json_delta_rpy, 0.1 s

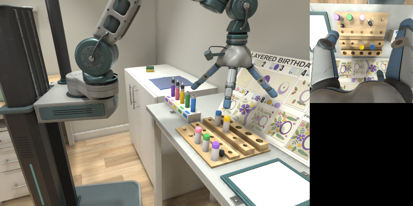R 566 -209 171, 0 0 -100, 51 86 0, 160, tips 0 -90 158, 121 0 141, 0 90 158, -124 0 139. Base. Camera 255 -813 406, 9 92 -38, 99 -11 -3

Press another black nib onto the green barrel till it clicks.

{"arm": {"position": {"x": -5.3, "y": -9.6, "z": -5.3}, "rotation": {"roll": 0.0, "pitch": 0.0, "yaw": 3.6}, "grip": 0.88, "thumb": {"thumb_x": 0.0, "thumb_y": 2.5, "thumb_z": 0.0}, "middle": {"middle_x": 0.0, "middle_y": -2.1, "middle_z": 0.0}}}
